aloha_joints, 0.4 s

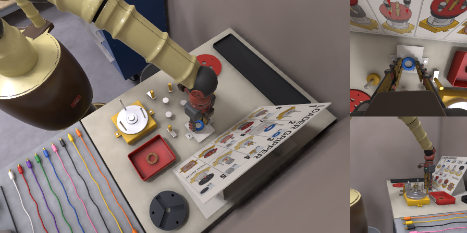R joints -9 42 25 62 0 50 28, 750 109 30, 1 0 -100, -33 -94 0, 41. Torso joints 255. Base. Camera 851 -189 784, -23 35 -91, 89 45 -5
[-0.150, 0.733, 0.436, 1.086, 0.001, 0.869, 0.485, 0.31, 0.255, 0.000, 0.000, 0.000]

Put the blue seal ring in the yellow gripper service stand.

[-0.147, 0.667, 0.427, 1.121, 0.001, 0.909, 0.482, 0.24, 0.255, 0.000, 0.000, 0.000]
